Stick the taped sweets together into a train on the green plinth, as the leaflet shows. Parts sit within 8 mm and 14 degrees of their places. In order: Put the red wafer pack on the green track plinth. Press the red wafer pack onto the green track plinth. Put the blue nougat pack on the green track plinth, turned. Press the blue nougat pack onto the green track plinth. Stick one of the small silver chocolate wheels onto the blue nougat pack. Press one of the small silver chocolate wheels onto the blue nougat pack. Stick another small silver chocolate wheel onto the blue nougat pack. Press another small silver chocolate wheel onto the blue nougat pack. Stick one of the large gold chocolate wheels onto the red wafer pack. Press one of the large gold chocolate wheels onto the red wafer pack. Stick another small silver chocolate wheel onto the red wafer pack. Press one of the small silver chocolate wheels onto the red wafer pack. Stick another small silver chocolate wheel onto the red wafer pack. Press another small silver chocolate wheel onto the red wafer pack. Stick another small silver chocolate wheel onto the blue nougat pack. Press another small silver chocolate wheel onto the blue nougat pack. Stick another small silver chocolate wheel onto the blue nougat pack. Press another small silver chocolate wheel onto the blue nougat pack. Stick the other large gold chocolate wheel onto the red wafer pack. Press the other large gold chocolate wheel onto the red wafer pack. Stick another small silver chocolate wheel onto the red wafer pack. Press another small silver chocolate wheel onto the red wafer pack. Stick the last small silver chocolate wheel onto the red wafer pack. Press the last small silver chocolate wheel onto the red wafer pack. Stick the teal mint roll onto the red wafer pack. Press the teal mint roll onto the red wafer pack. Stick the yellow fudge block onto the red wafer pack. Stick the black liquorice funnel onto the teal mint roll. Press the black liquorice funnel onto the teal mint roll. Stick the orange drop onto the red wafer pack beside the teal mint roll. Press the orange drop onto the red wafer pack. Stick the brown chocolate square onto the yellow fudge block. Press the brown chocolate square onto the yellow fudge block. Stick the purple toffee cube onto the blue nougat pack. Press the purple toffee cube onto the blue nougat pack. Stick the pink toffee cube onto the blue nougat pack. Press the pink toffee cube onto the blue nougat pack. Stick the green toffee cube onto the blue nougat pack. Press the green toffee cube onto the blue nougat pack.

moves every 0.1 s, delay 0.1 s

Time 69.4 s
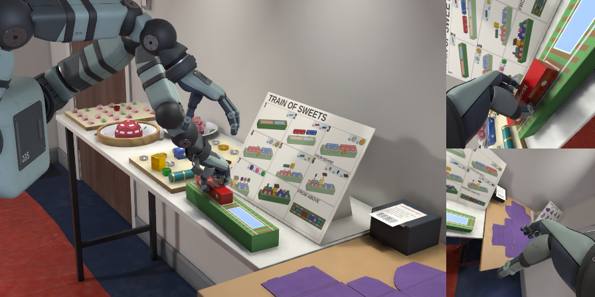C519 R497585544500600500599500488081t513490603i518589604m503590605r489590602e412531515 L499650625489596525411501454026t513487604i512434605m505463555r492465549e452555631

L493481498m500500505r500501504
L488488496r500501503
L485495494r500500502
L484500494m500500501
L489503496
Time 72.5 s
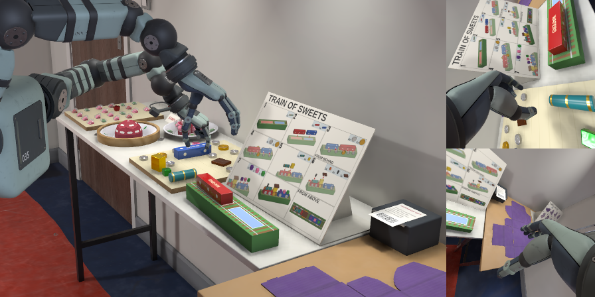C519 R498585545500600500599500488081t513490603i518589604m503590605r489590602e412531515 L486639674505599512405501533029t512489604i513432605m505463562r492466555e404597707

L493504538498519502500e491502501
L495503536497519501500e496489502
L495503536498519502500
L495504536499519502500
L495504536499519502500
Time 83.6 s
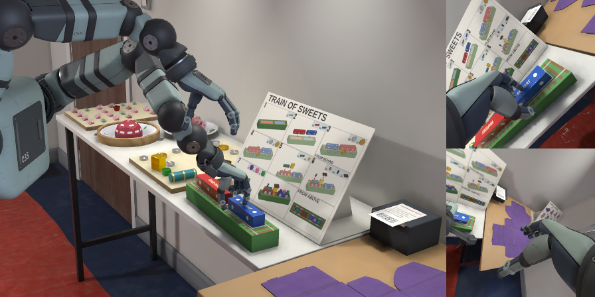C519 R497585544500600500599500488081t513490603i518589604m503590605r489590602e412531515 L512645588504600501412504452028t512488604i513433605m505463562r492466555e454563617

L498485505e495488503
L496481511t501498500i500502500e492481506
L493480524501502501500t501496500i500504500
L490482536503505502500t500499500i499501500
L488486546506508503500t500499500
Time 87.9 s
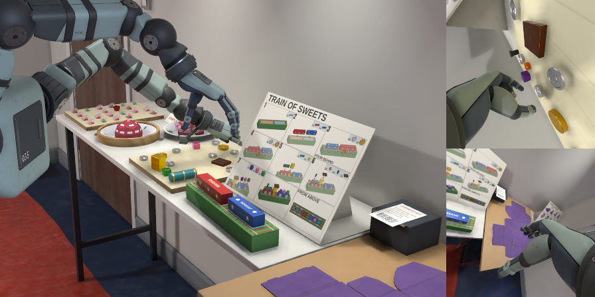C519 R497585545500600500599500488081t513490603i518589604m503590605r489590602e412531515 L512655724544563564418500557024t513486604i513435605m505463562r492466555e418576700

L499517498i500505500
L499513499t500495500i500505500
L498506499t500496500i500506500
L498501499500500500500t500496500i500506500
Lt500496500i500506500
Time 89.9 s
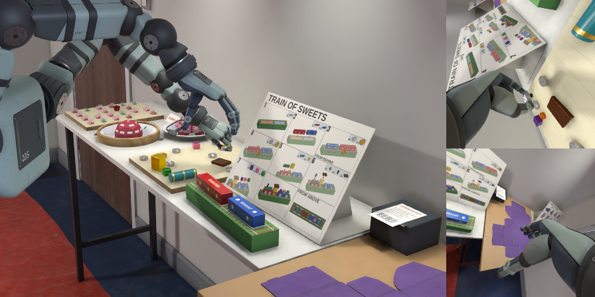C519 R498585545500600500599500488081t513490603i518589604m503590605r489590602e412531515 L505646687538581545424499565013t513480604i512444605m506463555r492465549e417559694

L491489448490506509500
L493490447491506510500e510489486
L496490446491505510500
L499491446490505510500
L501492446490506510500
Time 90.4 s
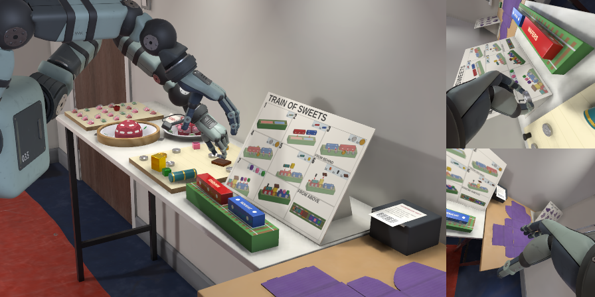C519 R497585545500600500599500488081t513490603i518589604m503590605r489590602e412531515 L502641659527593526431499572013t513480604i512444605m506463555r492465549e421552687

L504494445491506510500
L508495446491506510500
L512497446491506511500
L516498448492506511500
L521500449492506510500
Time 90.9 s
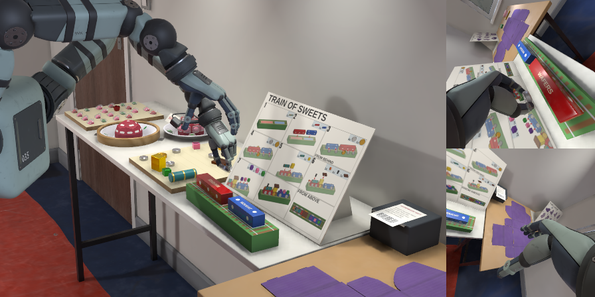C519 R497585545500600500599500488081t513490603i518589604m503590605r489590602e412531515 L506639630510599509439499579013t513479604i512444605m506463555r492465549e434550674

L525501451492506510500
L528503453492505511500
L530505454492505511500
L531506454493505510500
L531507456494505510500
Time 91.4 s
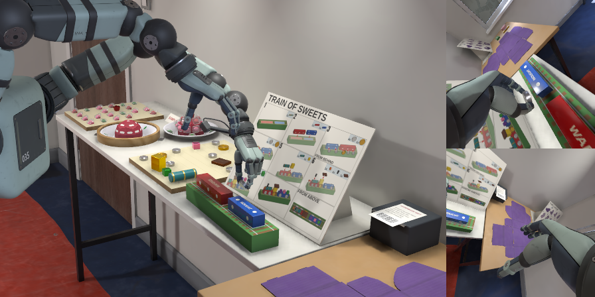C519 R498585545500600500599500488081t513490603i518589604m503590605r489590602e412531515 L520641606491599495447499585013t513480604i512444605m506463555r492465549e451561657

L526508460495504507500
L521510466496503504500
L513510476498501502500
L505509485
L501505493
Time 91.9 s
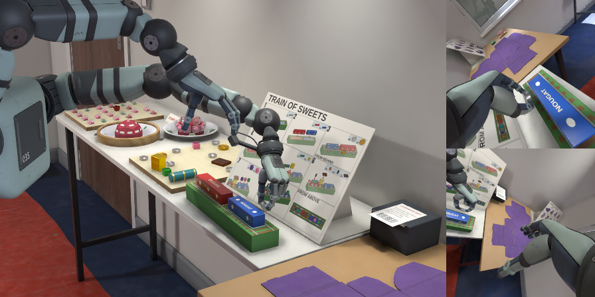C519 R498585544500600500599500488081t513490603i518589604m503590605r489590602e412531515 L531646588479597489452499588013t513479604i512444605m506463555r492465549e462583636

L500502497
hold
hold
hold
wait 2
L498499502
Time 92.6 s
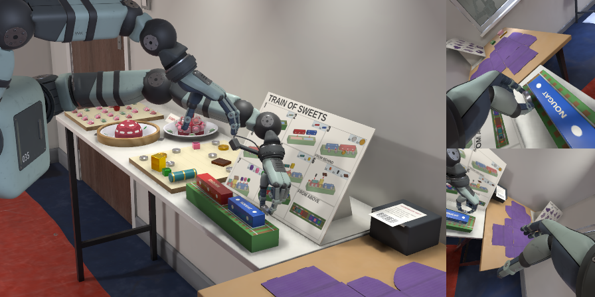C519 R497585544500600500599500488081t513490603i518589604m503590605r489590602e412531515 L532647587480597489452500588013t513479604i512444605m506463555r492465549e462586633

hold
hold
hold
L496503499t500493499m500499499r500499500
L494506497i501507499m500499500
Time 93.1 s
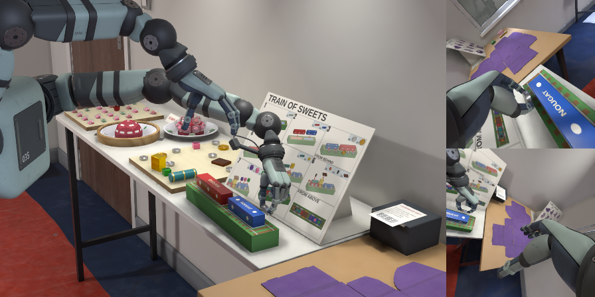C519 R497585544500600500599500488081t513490603i518589604m503590605r489590602e412531515 L532647587480597489452500588013t513480604i512444605m506463555r492465549e462586634

L494506497t500494499i501506499
L495503498m500500501r500500501
L495502499m500501501
L496501499t500496499i500504499
L496501499t500499500i500502500m500499500
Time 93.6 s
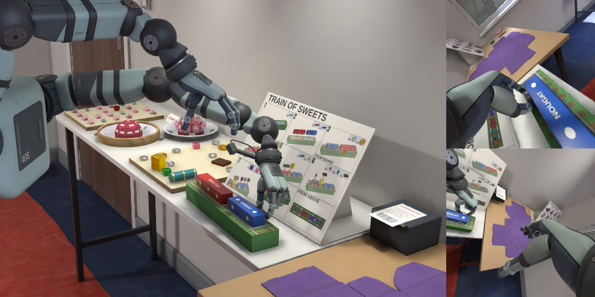C519 R497585544500600500599500488081t513490603i518589604m503590605r489590602e412531515 L530650586480597489452500588014t512480604i513444606m506463555r492464549e462585635

L496500499t500501500i500499500m500499499r500500499
hold
Lt500501500i500499500
Li500499500
Lt500503500i500497500
Lt500505500i500494500m500501502r500501502
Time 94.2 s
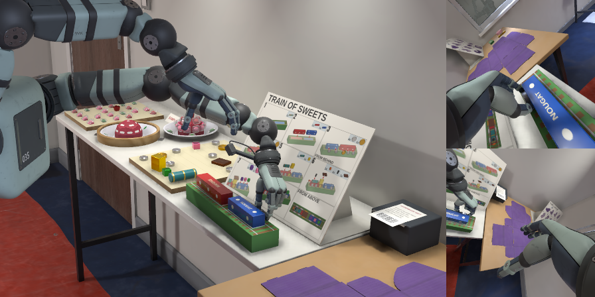C519 R497585544500600500599500488081t513490603i518589604m503590605r489590602e412531515 L530650586480597489452500588017t512481604i512442606m506462554r492464549e462584635

L499499501t501504500i500495500m500501504r500501504
L503499503t501501500i500497500m500500505r500501505
L506499505m500500505r500501504
L503500508502500500500m500500504r500501503
L498499511505500500500i500501500
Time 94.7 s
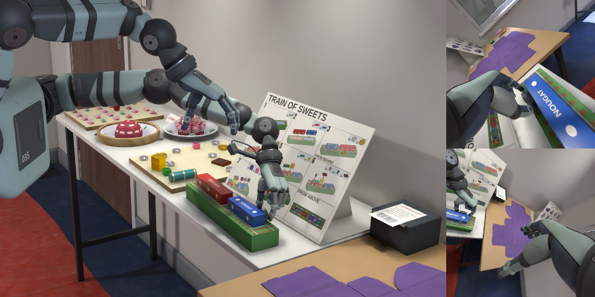C519 R497585544500600500599500488081t513490603i518589604m503590605r489590602e412531515 L531650587480597489452500588023t512485604i512436606m506463559r492466553e463587634

L493499513507500500500
L490498512508500499500
L489499507506500500500
L491499502503500500500
L494500499
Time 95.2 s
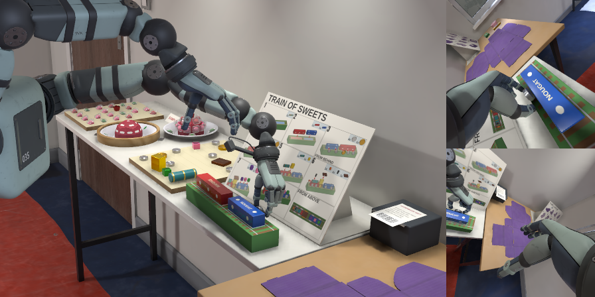C519 R497585545500600500599500488081t513490603i518589604m503590605r489590602e412531515 L529650592480598500452491587022t513484604i512437606m506463562r492467555e462580636

hold
L497499499
hold
hold
hold
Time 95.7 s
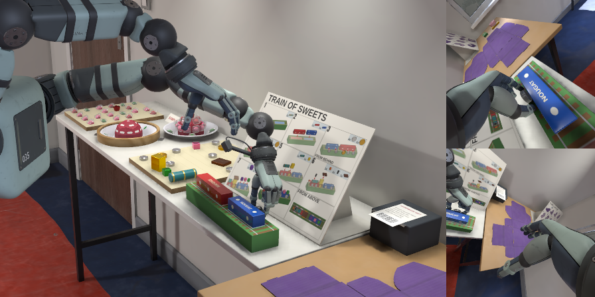C519 R497585544500600500599500488081t513490603i518589604m503590605r489590602e412531515 L527650592480598500452490587022t513484604i512437606m506463562r492467555e461578636

hold
hold
L499500500
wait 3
L498499499
L497499499
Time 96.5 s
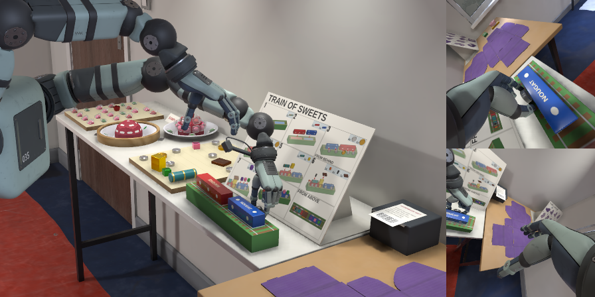C519 R497585544500600500599500488081t513490603i518589604m503590605r489590602e412531515 L528651592480598500452490587022t513484604i512437606m506463562r492467555e461579636

L497499499
hold
hold
L498499500
L497499499
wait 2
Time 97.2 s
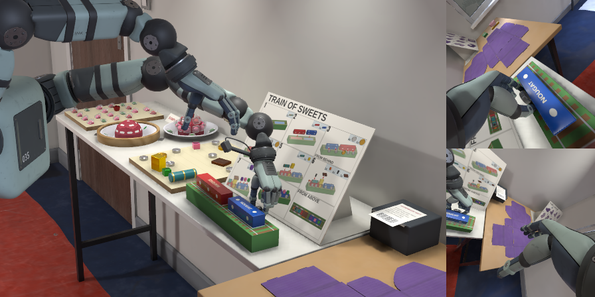C519 R497585544500600500599500488081t513490603i518589604m503590605r489590602e412531515 L527651591480598500452490587022t513484604i512437606m506463562r492467555e461578636

hold
L498499500
L497499500
hold
L498499500
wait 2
L498499499
L497499499
